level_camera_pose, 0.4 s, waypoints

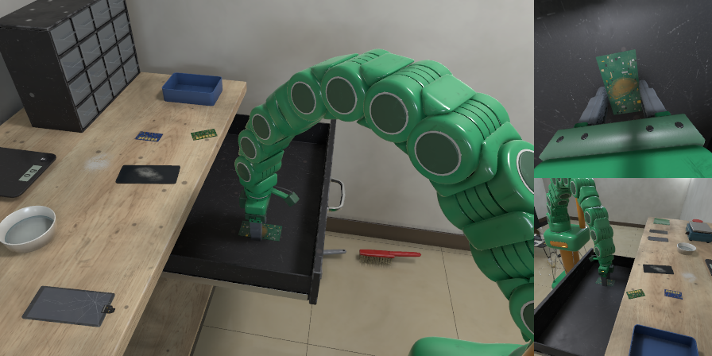R -16 792 743, 0 100 0, -18 0 -98, 54. Camera 804, 1 64 77, 100 -1 0
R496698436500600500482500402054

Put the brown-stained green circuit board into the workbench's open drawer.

R496698436500600500482500402078
